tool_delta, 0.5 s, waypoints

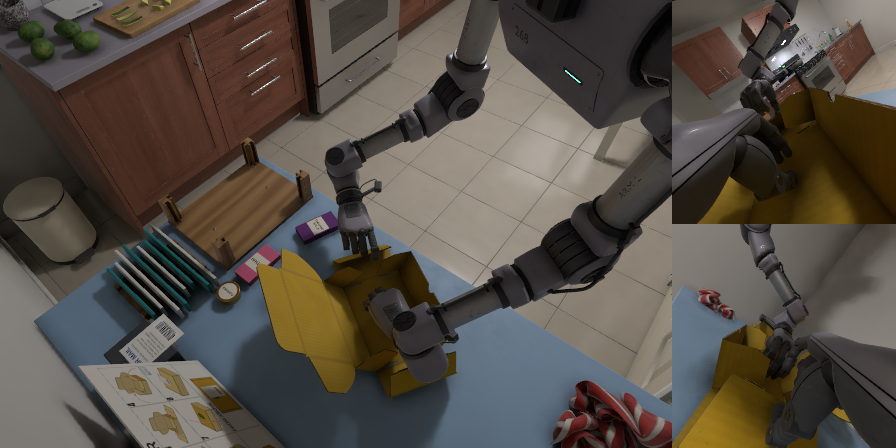R 22 899 620, 10 82 -56, 15 -57 -81, 29, tips 15 16 109, 24 77 110, 5 44 74, -11 40 66, -27 37 60. L 65 940 504, -15 91 39, 33 42 -85, 18, tips 15 -31 123, 22 -65 125, 5 -64 125, -12 -65 122, -32 -66 110. Base. Camera 963, -5 78 63, 100 6 0

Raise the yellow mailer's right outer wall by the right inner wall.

R498456482526506491497t500502500i500497499m500500499r500500499l500500499 L503505508501500502528t494528502i500500500m500500500r500499500l500500500 B500500500
